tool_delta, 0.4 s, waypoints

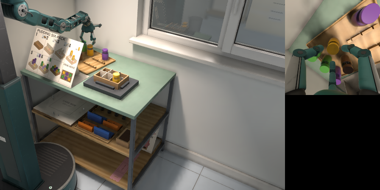R -349 870 1978, 4 99 11, -21 11 -97, 56, tips 0 -36 153, 32 18 153, -31 18 152. Base. Camera 1795, 4 56 83, 100 -6 0

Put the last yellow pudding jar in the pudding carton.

R499503536500500500491t500507500i495496500m504498500 B500500500
